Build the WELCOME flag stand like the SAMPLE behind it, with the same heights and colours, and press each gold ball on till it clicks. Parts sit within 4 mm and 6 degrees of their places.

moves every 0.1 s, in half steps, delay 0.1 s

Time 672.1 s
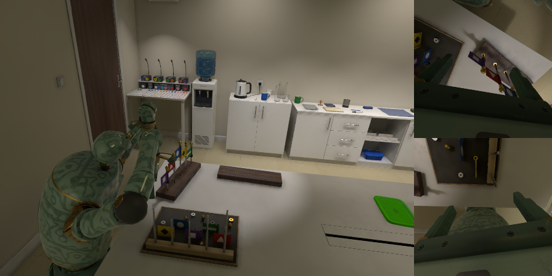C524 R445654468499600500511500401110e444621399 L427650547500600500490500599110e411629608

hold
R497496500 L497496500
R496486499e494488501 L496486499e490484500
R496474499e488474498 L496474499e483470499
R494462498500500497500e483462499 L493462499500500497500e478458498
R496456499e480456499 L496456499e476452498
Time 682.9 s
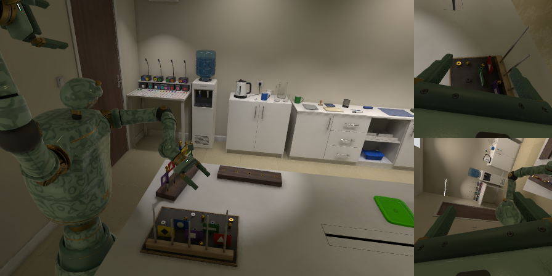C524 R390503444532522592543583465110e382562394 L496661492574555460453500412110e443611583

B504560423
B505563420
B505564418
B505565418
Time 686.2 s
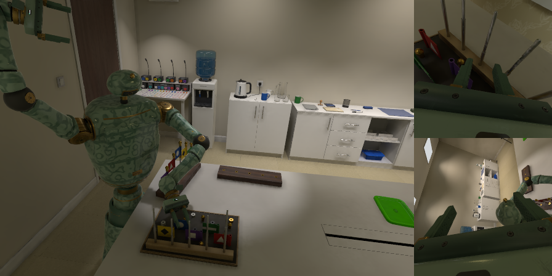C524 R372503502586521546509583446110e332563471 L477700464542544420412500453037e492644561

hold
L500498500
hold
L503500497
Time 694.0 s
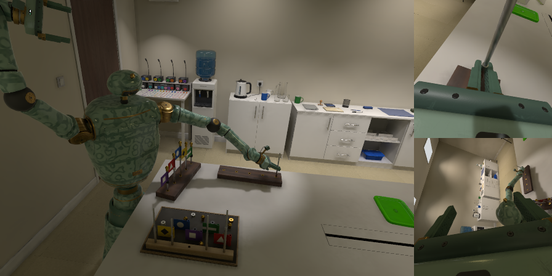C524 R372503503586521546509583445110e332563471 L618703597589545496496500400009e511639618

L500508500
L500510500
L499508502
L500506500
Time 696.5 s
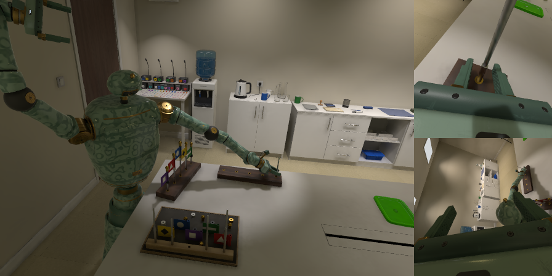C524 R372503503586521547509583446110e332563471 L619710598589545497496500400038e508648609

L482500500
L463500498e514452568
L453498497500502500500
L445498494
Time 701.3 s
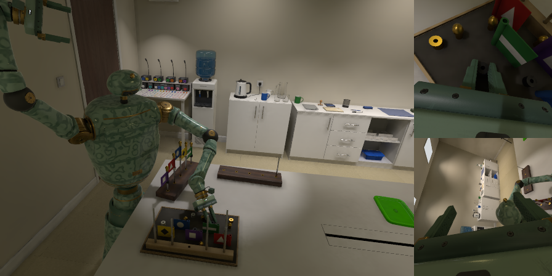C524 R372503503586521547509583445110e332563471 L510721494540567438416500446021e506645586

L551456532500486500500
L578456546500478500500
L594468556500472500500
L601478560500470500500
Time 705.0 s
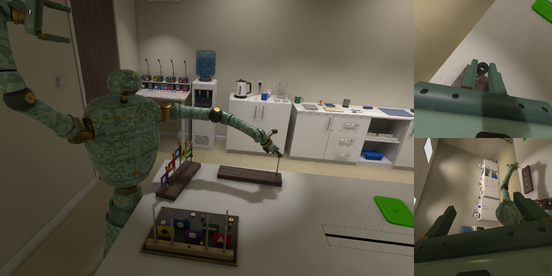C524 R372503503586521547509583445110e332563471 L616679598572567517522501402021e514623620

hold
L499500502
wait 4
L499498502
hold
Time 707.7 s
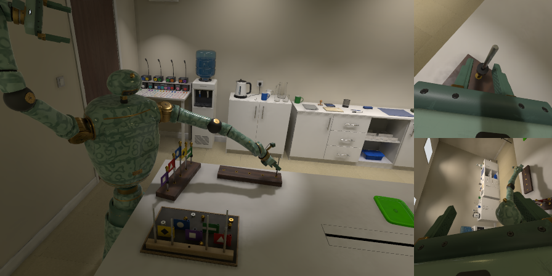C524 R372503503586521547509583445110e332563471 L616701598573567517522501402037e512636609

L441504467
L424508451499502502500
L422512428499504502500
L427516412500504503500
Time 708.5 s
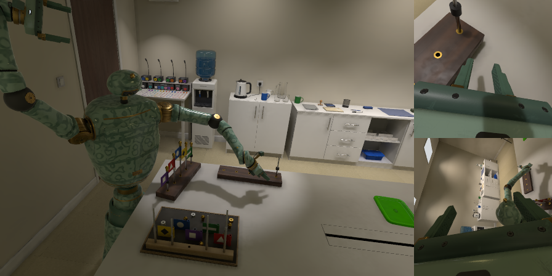C524 R372503503586521547509583446110e332563471 L592705573572568514518501402037e513631614

L449520396499506504500e495516434
L447518397500506503500e493516430
L445514400500504503500e489514431
L441510402500504503500e485514433
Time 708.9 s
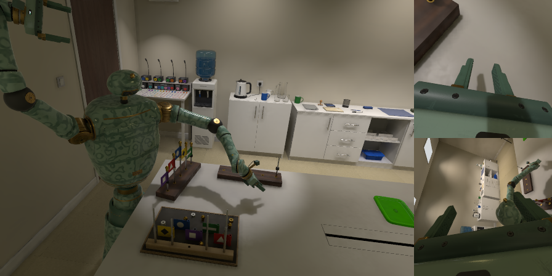C524 R372503503586521547509583445110e332563471 L581709551570570511514501401037e513634600

L439506404497506503500e482512436
L434502404497506503500e481508438
L430498409499506504500
L426494411500506503500
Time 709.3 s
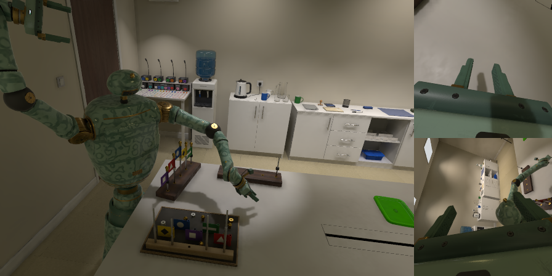C524 R372503503586521547509583445110e332563471 L568711531569572508511500401037e509636586

L423490414500506503500
L420488418500506503500
L417484421499506504500
L416480423e470492445
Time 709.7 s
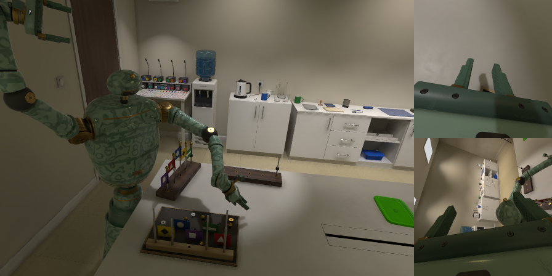C524 R372503503586521547509583446110e332563471 L551709512568573505506501400037e504638574

L415478427500504503500e468490445
L413478429500506503500e465494445
L413478429499506504500e459496446
L412482428499506504500e450498441
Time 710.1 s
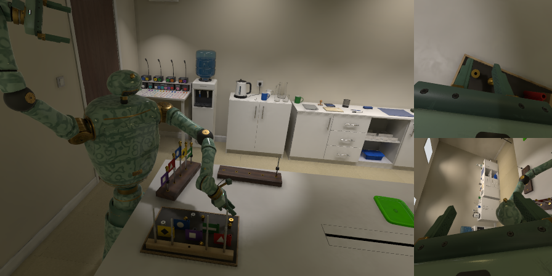C524 R372503503586521547509583446110e332563471 L533705497567575502502501400037e497636563

L413486429500506503500
L429500439
L454512455499504502500
L476514475
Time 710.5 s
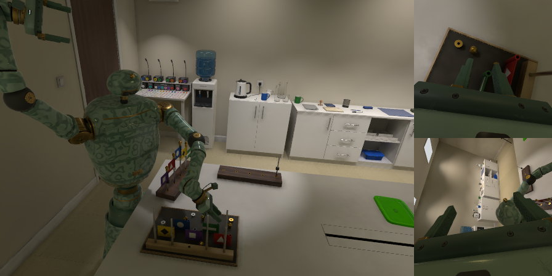C524 R372503503586521547509583446110e332563471 L516703482565576500499501400037e485637550

hold
hold
hold
hold
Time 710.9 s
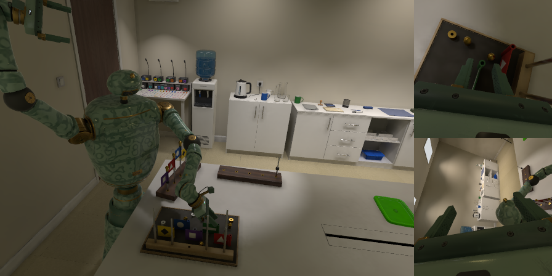C524 R372503503586521547509583446110e332563471 L513705479564576498497500400037e481638548

hold
hold
L503498500
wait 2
L499500502
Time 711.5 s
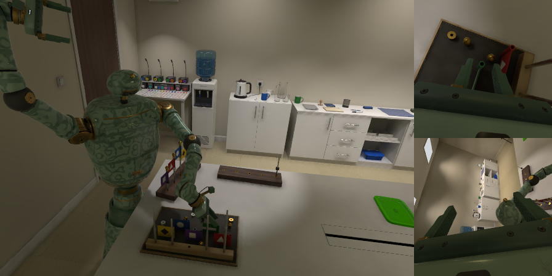C524 R372503503586521547509583446110e332563471 L513705479564576498497500400037e481638548

hold
L502508501
L510528500
L514542501
L516546503
L513536500
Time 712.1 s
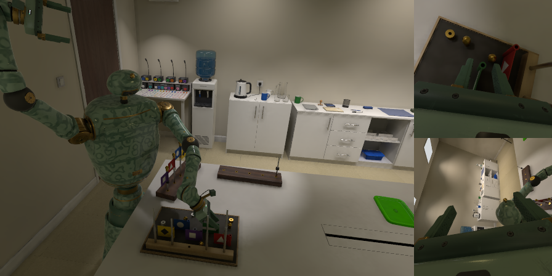C524 R372503503586521547509583446110e332563471 L515710479564577499497500400037e478641547

L506518499
hold
hold
L499498502500500500463
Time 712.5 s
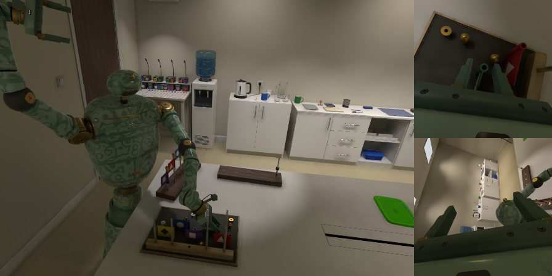C524 R372503503586521547509583446110e332563471 L517715479564577498497500400037e475644546

hold
hold
hold
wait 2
L500488500
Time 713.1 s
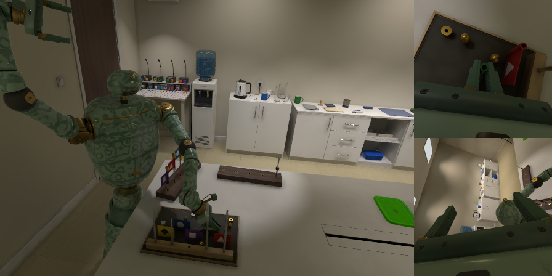C524 R372503503586521547509583446110e332563471 L516715479564577499497500400012e475644546

L500474500
L500456500
L506442505
L528438523e558460530
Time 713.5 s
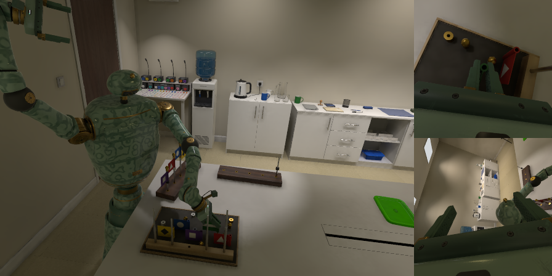C524 R372503503586521547509583446110e332563471 L516708479564577498497500400012e479641547

L554444544e573458547
L574460561
L583476569502502501500
L589486571
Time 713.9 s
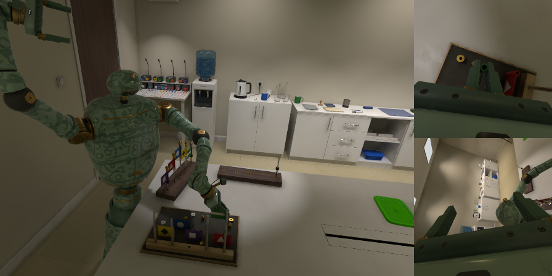C524 R372503503586521547509583446110e332563471 L528698488564577498497500400012e492634556

L589492571
L588496572
L585494573498502499500e539486566
L583492576e537484569
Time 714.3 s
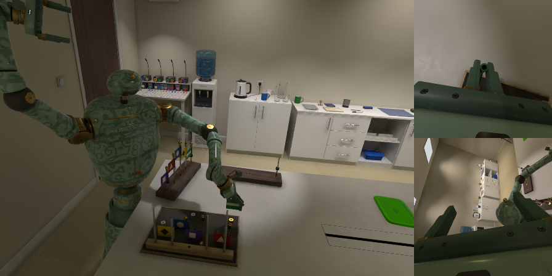C524 R372503503586521547509583446110e332563471 L547697503564577498496501400012e504632571

L580486579500502500500e532484568
L578484582
L574480584
L567476586500502500500
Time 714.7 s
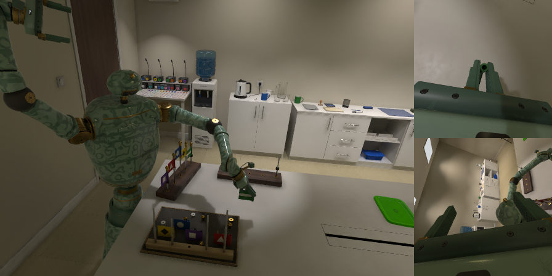C524 R372503503586521547509583446110e332563471 L564694520564577497495501400012e511628586

L564470589
L560468591
L557466591
L552462592501502498500
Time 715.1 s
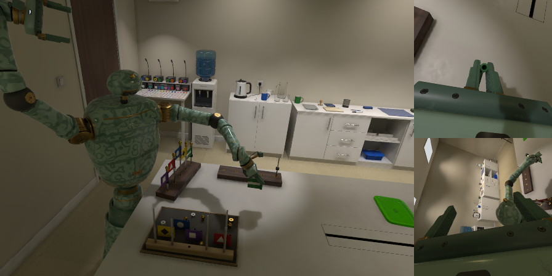C524 R372503503586521547509583446110e332563471 L578688538564577496494500400012e514625602

L546458595e500474575
L543456595
L543456595
L542458597500502500500
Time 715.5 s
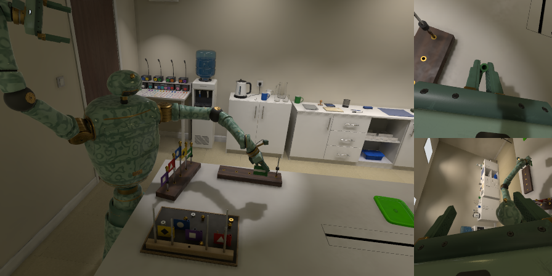C524 R372503503586521547509583446110e332563471 L588679558564577496493501400012e514621617

L542460597
L544464598
L546468598500500500500
L549476598
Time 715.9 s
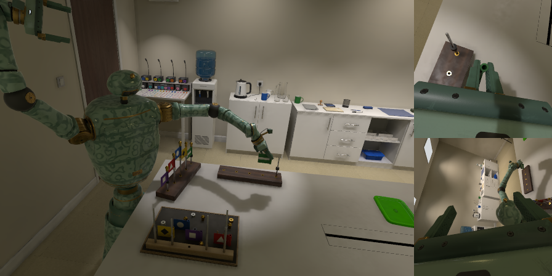C524 R372503503586521547509583445110e332563471 L597671578564577495492501400012e512618630

L551486596
L545498578
L534504556
L518504528
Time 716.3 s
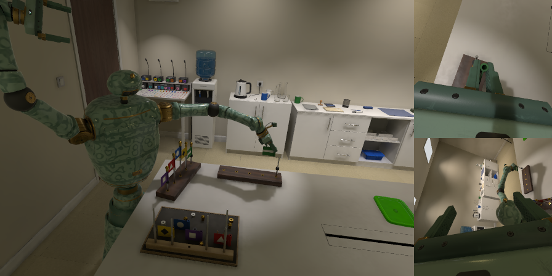C524 R372503503586521547509583445110e332563471 L608669596564577495491500400012e510618635

hold
hold
hold
L499500502500502500500
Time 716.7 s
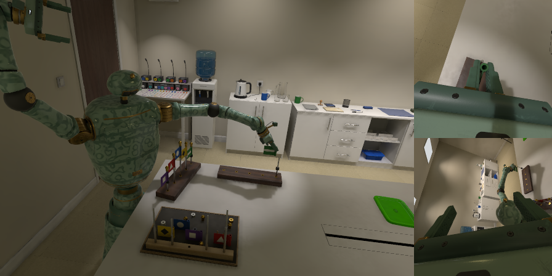C524 R372503503586521547509583446110e332563471 L609670599564577495492501400012e510619635

L503500500
L523504498
L543506494
L536506494
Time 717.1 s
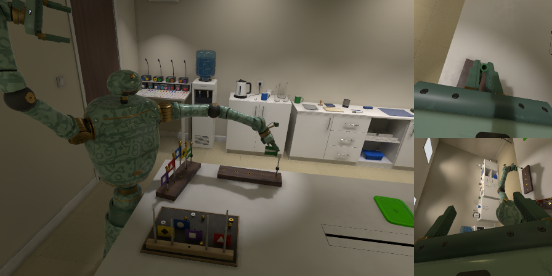C524 R372503503586521547509583445110e332563471 L612671598564577494491501400012e511619633

L518504497
L506504502
L502506501
L500510500
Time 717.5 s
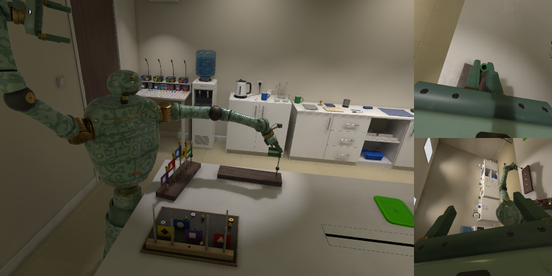C524 R372503503586521547509583445110e332563471 L616672598564577495491501400012e513621625

L498510499
hold
L499500502
hold
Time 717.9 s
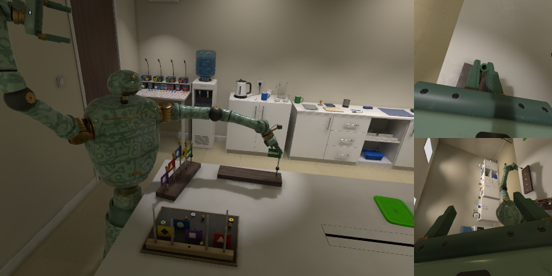C524 R372503503586521547509583445110e332563471 L616674598564577495491501400012e513622624

hold
L502536501e501508486
L500572503
L500582503
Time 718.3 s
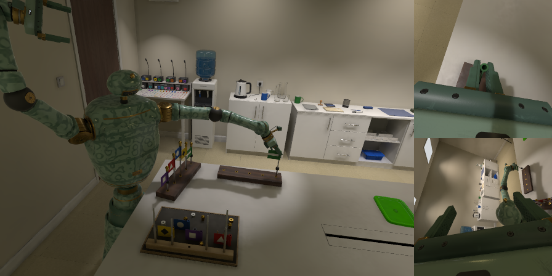C524 R372503503586521547509583445110e332563471 L616679598564577494491501400012e513622623

L499570502
L499540502
hold
hold
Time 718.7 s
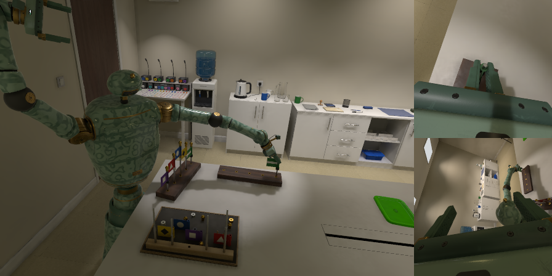C524 R372503503586521547509583446110e332563471 L617691598564577494491500400012e513629618

hold
L500500500500500500525
hold
hold
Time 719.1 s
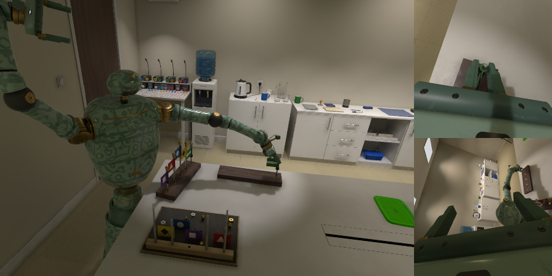C524 R372503503586521547509583445110e332563471 L616691598564577494491500400033e513629618

hold
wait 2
L497462497
L495424493
L486402483500498500500
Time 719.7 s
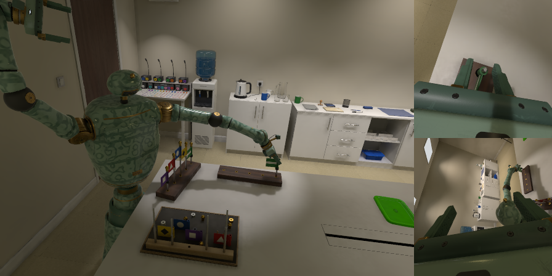C524 R372503503586521547509583446110e332563471 L616688598564577494491501400037e513628619

L473404467500496500500
L456424446500494500500
L443452427500492500500
L435484415500490497500e502484501
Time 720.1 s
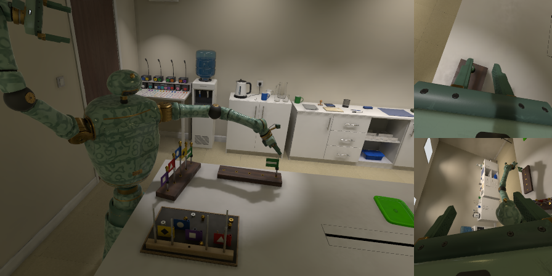C524 R372503503586521547509583446110e332563471 L611670591564576496493501400037e512619628

L432510413500490497500e505492488
L433530414500490500500e506500474
L434540417500490500500
L434546420500492500500
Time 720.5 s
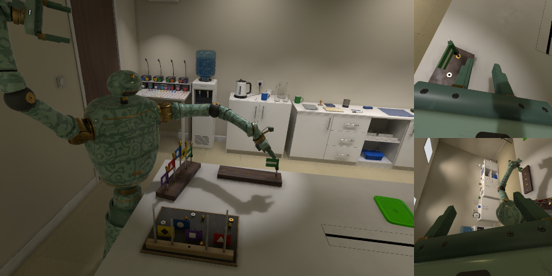C524 R372503503586521547509583445110e332563471 L597670574566575501501501400037e513617626

L433550421500492500500
L431548423498492499500
L430546424498490499500
L426544426500490500500
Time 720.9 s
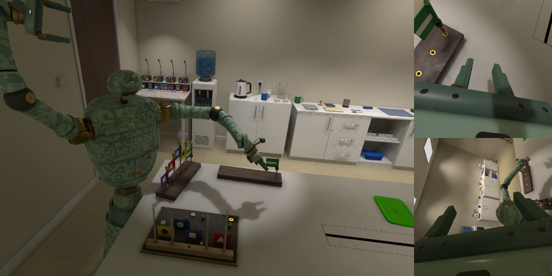C524 R372503503586521547509583446110e332563471 L583680557567575505507501400037e515620617

L425540428501490498500e499512432
L421538430501492498500
L418534433498490499500
L414534434500490500500
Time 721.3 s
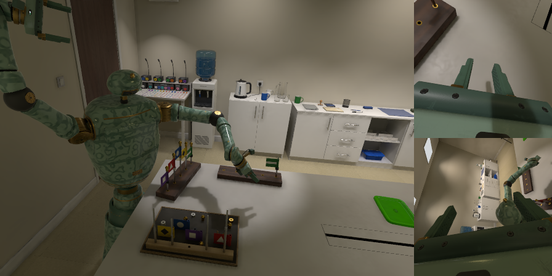C524 R372503503586521546509583445110e332563471 L567688542567574510514501401037e514623603

L413530436501490498500
L410528439501490498500
L408526442500490500500e477514424
L405520445498490499500e474510424
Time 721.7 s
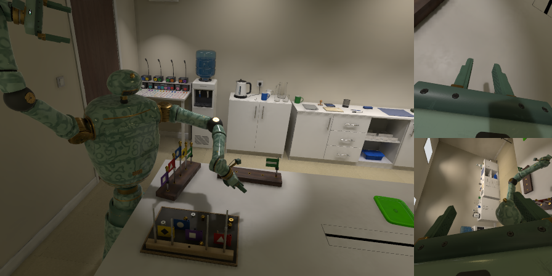C524 R372503503586521547509583445110e332563471 L548695529567573515521501402037e511628587

L401518447500490497500
L401516450501490498500
L401516450500490500500
L400518451500490500500
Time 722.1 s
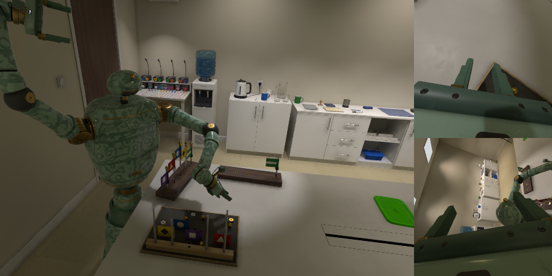C524 R372503503586521547509583446110e332563471 L528700517567572520528500404037e504631571

L400518451501490498500
L402522453501490498500
L406528457501492498500
L429534467500494500500
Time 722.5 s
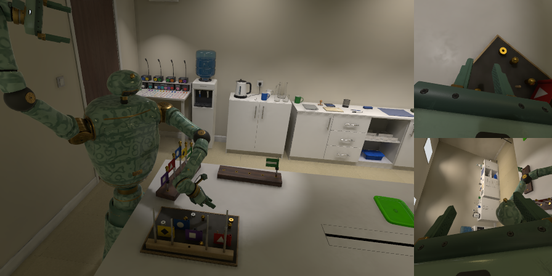C524 R372503503586521547509583445110e332563471 L507704507566571525535501406037e492635556

L452534479498494499500
L479522491
hold
hold
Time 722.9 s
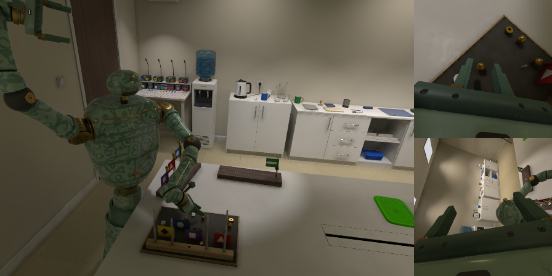C524 R372503503586521547509583446110e332563471 L495710502566570528539500408037e481640548

hold
L509520505
L516542508
L518550510
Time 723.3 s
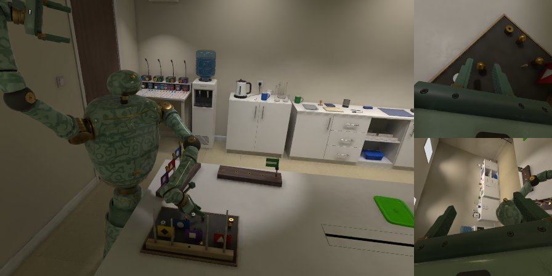C524 R372503503586521547509583445110e332563471 L496712502565570528539500408037e481641549

L515540507
L507522504
hold
L500500500
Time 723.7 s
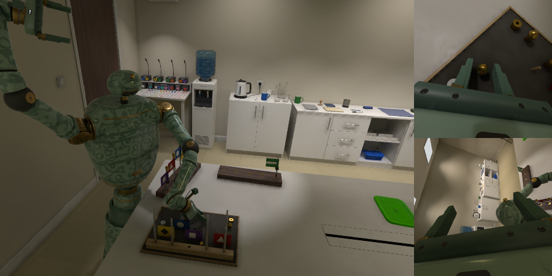C524 R372503503586521547509583446110e332563471 L499720504565570528539500408037e479647550

L500500500500500500463
hold
hold
hold
